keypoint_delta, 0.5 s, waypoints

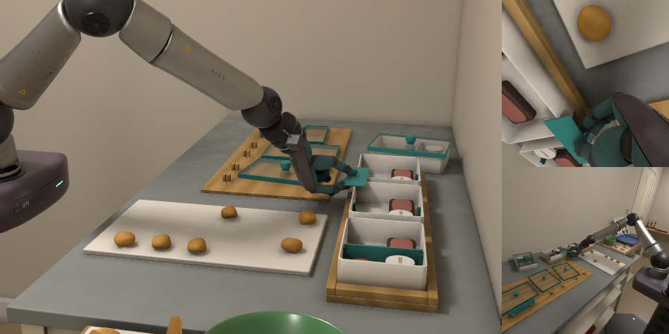R 194 410 1261, 94 18 30, -20 98 4, 0, tips 15 39 124, 24 53 125, 6 54 125, -10 42 56, -22 42 51. Base. Camera 1322, 0 30 96, 100 0 0

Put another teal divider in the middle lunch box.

R496467502500501500500501500t501512495i499497499m500495497r500500500l500500500 B500500500
